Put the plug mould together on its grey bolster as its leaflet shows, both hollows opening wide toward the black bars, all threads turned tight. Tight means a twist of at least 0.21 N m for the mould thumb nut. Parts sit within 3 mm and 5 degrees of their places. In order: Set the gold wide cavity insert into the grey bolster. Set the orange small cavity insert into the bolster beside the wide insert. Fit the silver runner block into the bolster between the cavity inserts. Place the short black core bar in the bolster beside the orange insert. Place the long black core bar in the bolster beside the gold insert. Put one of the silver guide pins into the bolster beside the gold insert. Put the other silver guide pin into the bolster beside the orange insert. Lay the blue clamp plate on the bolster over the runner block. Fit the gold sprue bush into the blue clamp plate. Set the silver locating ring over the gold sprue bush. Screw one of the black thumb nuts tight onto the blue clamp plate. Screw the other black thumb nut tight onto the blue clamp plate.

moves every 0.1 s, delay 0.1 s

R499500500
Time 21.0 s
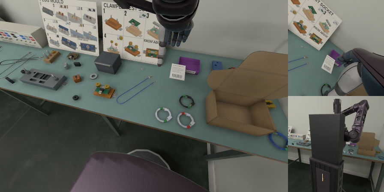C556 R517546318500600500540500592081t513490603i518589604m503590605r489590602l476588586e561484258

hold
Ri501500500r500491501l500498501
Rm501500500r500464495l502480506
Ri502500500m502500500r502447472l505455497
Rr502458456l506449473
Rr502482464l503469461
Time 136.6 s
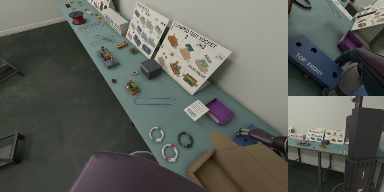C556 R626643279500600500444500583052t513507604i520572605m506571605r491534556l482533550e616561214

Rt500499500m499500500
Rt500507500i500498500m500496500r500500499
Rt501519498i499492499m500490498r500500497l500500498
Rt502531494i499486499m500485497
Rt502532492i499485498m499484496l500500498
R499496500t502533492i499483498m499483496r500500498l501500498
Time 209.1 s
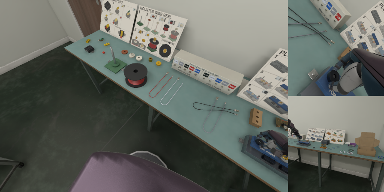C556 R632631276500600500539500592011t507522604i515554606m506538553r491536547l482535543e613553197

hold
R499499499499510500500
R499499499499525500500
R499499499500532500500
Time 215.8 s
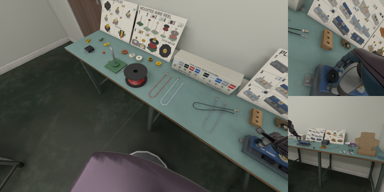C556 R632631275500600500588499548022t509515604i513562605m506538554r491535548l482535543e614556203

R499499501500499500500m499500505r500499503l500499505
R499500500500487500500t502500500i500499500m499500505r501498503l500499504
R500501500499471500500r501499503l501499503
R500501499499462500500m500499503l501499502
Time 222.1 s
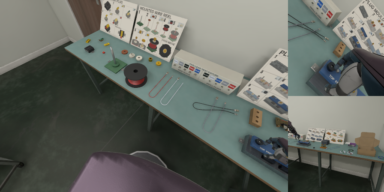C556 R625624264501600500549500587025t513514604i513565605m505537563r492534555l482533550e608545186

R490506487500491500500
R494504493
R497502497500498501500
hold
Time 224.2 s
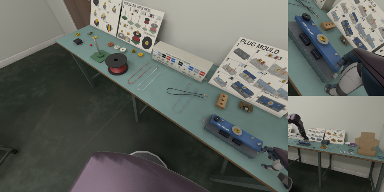C556 R622627259500600500539500592025t513514604i513565605m505537563r492534555l482533550e607543184

B487447501
B488451502
B490457501
B491463501
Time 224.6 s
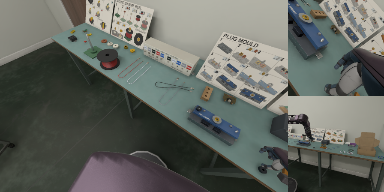C556 R621627259500600501539500592025t513514604i513565605m505537563r492534555l482533550e606543184

B493470501
B495477501
B497486500
B498494500
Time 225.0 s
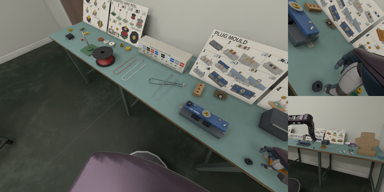C556 R621627259500600501539500592025t513514604i513565605m505537563r492534555l482533550e606543184

hold
hold
hold
R500501500
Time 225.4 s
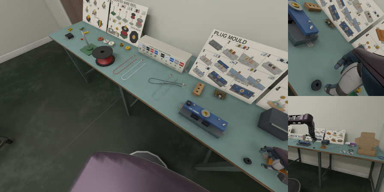C556 R622626259500600500539500592025t513514604i513565605m505537563r492534555l482533550e607543184

hold
hold
hold
R499507500
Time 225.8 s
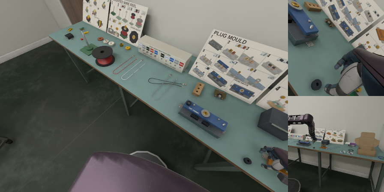C556 R621627259500600500539500592025t513514604i513565605m505537563r492534555l482533550e607543184

R498515499
R498526498
R498534497
R497535498
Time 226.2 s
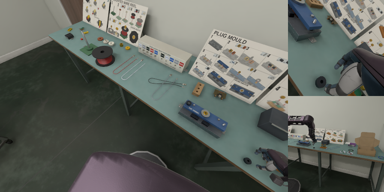C556 R621637258500600500539500592025t513514604i513565605m505537563r492534555l482533550e609548187

R498528499
R499519500
R499510500
R499504500
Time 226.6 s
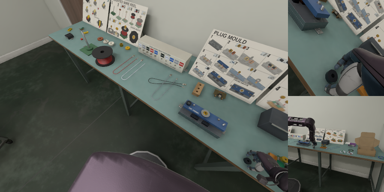C556 R621645257500600500539500592025t513514604i513565605m505537563r492534555l482533550e611552191

hold
hold
Rt500504500i500495500
hold
Rt500504500
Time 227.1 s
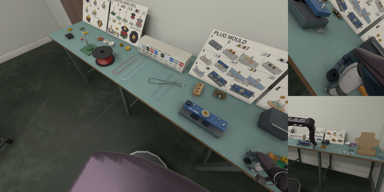C556 R621646257500600500539500592021t513516604i513563605m505537563r492534555l482533550e611552191

Rt500504500i500496500
Ri500496500
Rt500503500i500496500
Rt500503500i500496500
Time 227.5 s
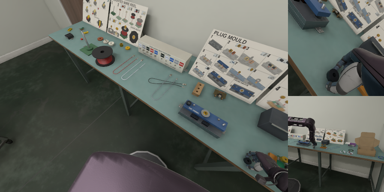C556 R621646257500600500539500592015t513520604i513558605m505537563r492534555l482533550e611552191

Rt500504500i500498500
Rt500501500
Rt501507498i501492498m500500498r500500499l500500499
Rt501512497i502487496m500500497r500500497l500500498
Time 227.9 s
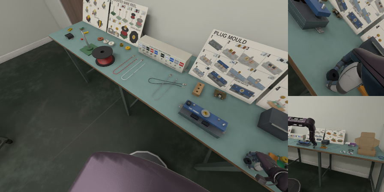C556 R621646257500600500539500592013t513521604i513557605m505537562r492534555l482533550e611552191

Rt501514496i502486495l501500498
R499499501t501514496i502486496m500500497l501500498
R499494501r500500498l501500498
R498488502500498500500m500500497r500500498
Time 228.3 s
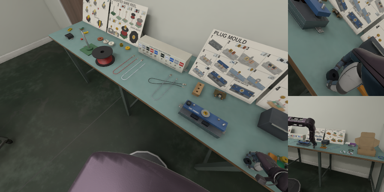C556 R621645257500600500539500592011t513522604i513556605m505537559r492534552l483533548e611552191

R497479505500494500500r500500498l500500498
R494473510500488500500
R492472516500482500500m500500498r500500498l500500498
R490474520500478499500
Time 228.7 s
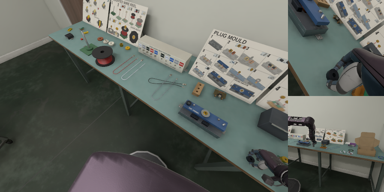C556 R619637260500600500528500596011t513522604i514556605m505537556r492534550l482533545e610547189

R489478523500475499500
R487482524500473500500m500500498r499501499l500501499
R486485525500471500500
R485487527500469500500
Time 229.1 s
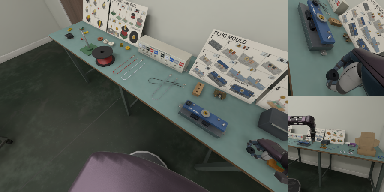C556 R615628269500600500492500600011t513522604i514556605m505537554r492534548l482534544e611548193

R483488530500467500500
R483489531500466501500m500501499r500501499l500501499
R484490530500466500500
R485490529501467500500
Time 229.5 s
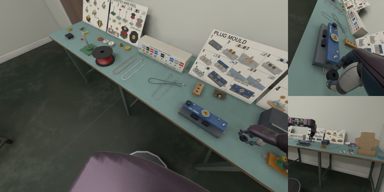C556 R609624281500600500448500585012t513522604i514556605m505537553r491535548l482535543e614558203

R485490528501467500500
R485491527500469500500
R486492524500472499500e500514542
R490494518500479499500e499508532
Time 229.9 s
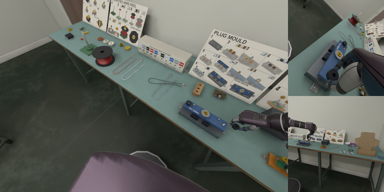C556 R603620292499600500416499554012t513522604i514556605m505538552r491536547l482535543e615566220

R493496511500487499500e499504521
R496498505499494500500
hold
R499499499500500500500
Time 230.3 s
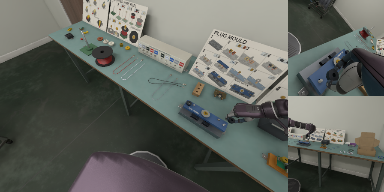C556 R601619297500600500408500538012t513522604i514556605m505538552r491536547l482535543e615567226

hold
hold
R499502500
R499506499500501500500
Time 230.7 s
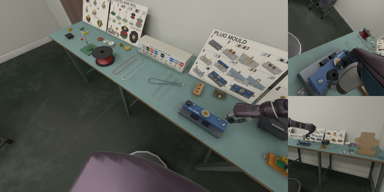C556 R601619296500600500408500538012t513522604i514556605m505538552r491536547l482535543e615567225

R498511498
R498516498500501499500
R498516499500501499500
R498512500
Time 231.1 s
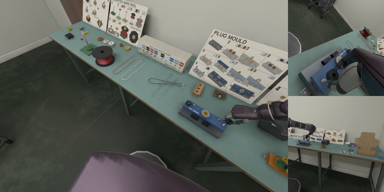C556 R601624296500600500408500540012t513522604i514556605m505538552r491536547l482535543e614569225

R498507500
hold
hold
hold
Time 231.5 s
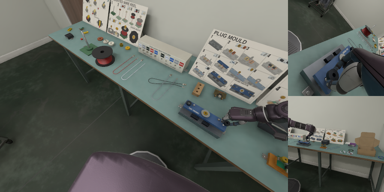C556 R601627296500600500408500540012t513522604i514556605m505538552r491536547l482535543e614570225

hold
R500500499501500501500
R500501499502500502500
R500503499
hold
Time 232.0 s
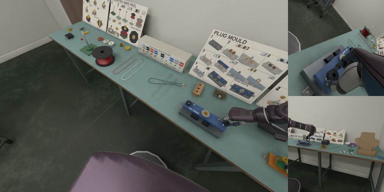C556 R601627296498600502408498540012t513522604i514556605m505538552r491536547l482535543e614570225

R499502501
R498502501
R498502501
R498502501
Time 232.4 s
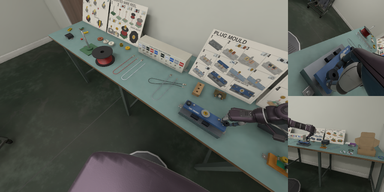C556 R601628296498600502408498540012t513522604i514556605m505538552r491536547l482535543e614571225

R498502501
R499503500
R499504500
R499504499
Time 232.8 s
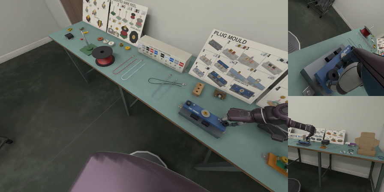C556 R601630296498600502408498540012t513522604i514555605m505538552r491536547l482535543e614572225

hold
hold
hold
R498500500499511499500t503517495i502485495r500501500
R498499500498524499500
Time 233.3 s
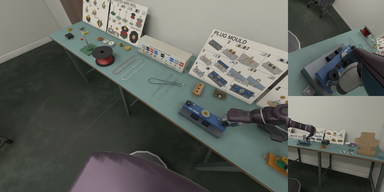C556 R601630296499600502409498541012t513522604i514555605m505538552r491536547l482535543e614571224

R499499499498538499500
R499499499499547499500
R499499498500548500500
R498499498501544500500
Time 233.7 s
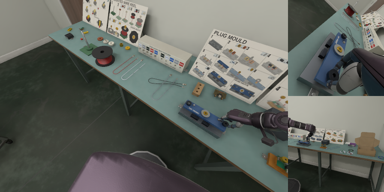C556 R601630296501600499444501583012t512522604i514555605m505538552r491536547l482535543e615567214

R498500499500541500500
R497500499500541500500i501483495
R497499499500542500500e497510494
R498499499501546500500
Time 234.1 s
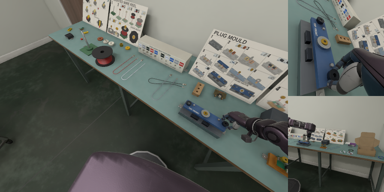C556 R601630296500600499499501600011t512523604i512557605m505538552r491536547l482535543e614567210

R499500499501551500500
R499499500501539499500t504514496i503482494
R498499500501519499500
hold
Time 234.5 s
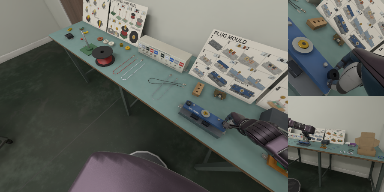C556 R601630296500600500554500584011t513524604i512557605m505538552r491536547l482535543e612574213

hold
R502500505499500500500t503513496i503484495
R505500512t501506499i501493499
R503500518t500501500i500502501
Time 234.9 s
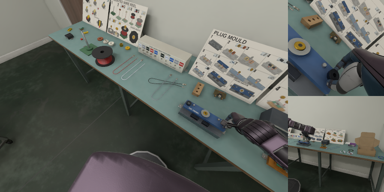C556 R601630297500600500555500583013t513520604i513554605m505538552r491536547l482535543e612575215

R501500523t500502499i499507501
R503501522t501504499i499510501
R506501519t500499499i500514500m500499503r500500501l500499502
R509500513t497489499i500518500m500499505r500498505l500498505
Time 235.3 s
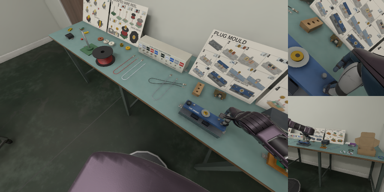C556 R602630304500600500555500583024t515512605i512560606m505538552r491536547l482535543e612579221

R510499509t496486500m500500506r500499503l500499503
R513499506t496487499m500500505r500499505
R516499503t494492499m500500505r500499504l501500501
R516499495t492495499
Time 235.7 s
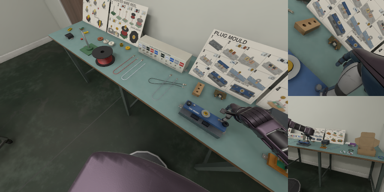C556 R606630308500600500555500583044t518499604i512576606m505537559r492535552l482533546e612579223

R513500486t489497499
R503500481m500500501r500500501l500500501
R493500481t490493498l500500501
R487500487t496492498l500500501
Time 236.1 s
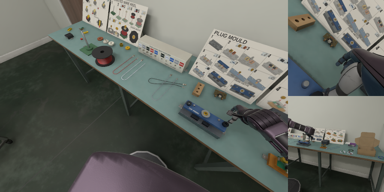C556 R610630303500600500556500583041t508503604i512577605m505537562r492534555l482533548e612576217

R486500493t500494499l500500501
R487500498t504501501l500500501e501498500
R488500501t506504502l500500501
R490500505
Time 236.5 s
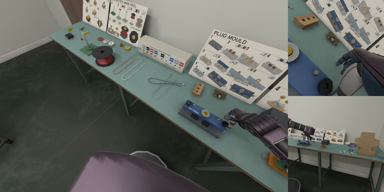C556 R605630301500600500555500583047t508497604i512577605m505537562r492534555l482533549e612576217

R491499508t505505501
R495499511t505506501
R500500512t503506500
R505500512t502507500
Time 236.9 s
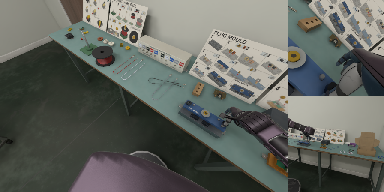C556 R603630304500600500555500583047t513497604i512577605m505537562r492534555l482533549e612578221

R509500510t501508500
R513500507t499508501
R516500503t497507501
R515500496
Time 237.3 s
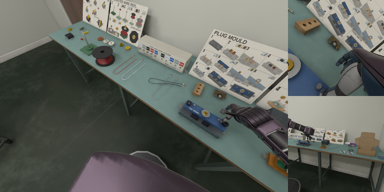C556 R606630307500600500555500583041t518503604i512577605m505537562r492534555l482533549e612578222

R512500488t494501500
R502499485t495498500
R494499485t495495499
R489500488t496492499
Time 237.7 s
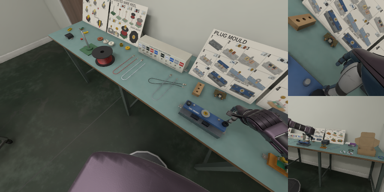C556 R610630304500600500555500583033t512511605i512577605m505537562r492534555l482533549e612575218

R486500491t500488499
R485500496t503487500
R485500501t506488500
R487500506t509493500
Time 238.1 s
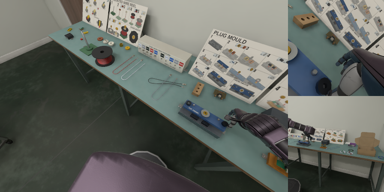C556 R605630301500600500555500583043t505501604i512577605m505537562r492534555l482533549e612576217

R490500509t509498500
R496500511t505501500
R500500511t501503501
R505499510t498504501
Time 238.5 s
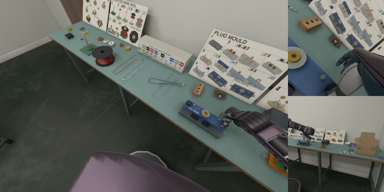C556 R603631304500600500555500583047t515497604i512577605m505537562r492534555l482533549e611578221

R508499509t497506501
R512499506t496507501
R515500502t495507501
R515500495t493507500
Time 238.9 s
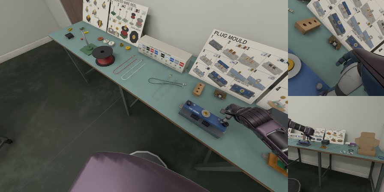C556 R606630307500600500555500583045t519499605i512577605m505537562r492534555l482533549e612578222

R512500488t490504500
R504500484t490500499
R496501484t491496499
R493501489t495493499
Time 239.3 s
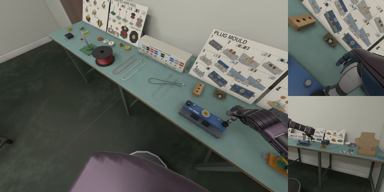C556 R610630304500600500556500583034t511510605i512577605m505537562r492534555l482533549e612576218

Rt499490499
R497500499t502490499
Rt504491500
Rt506493500
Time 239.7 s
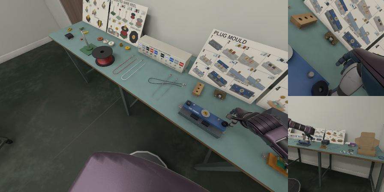C556 R609631302500600500555500583042t506502603i512577605m505537562r492534555l482533549e612576217

R496499499t506496500
R492500497t507498500
R489500497t507500501
R487500499t507501501
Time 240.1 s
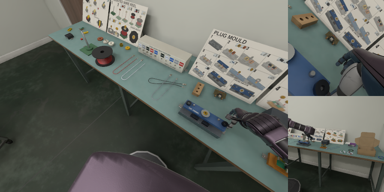C556 R607631301500600500555500584047t509497603i512577605m505537562r492534555l482533549e612576217

R487500503t507503501
R490500507t505505501
R494499510
R498500511t501504500
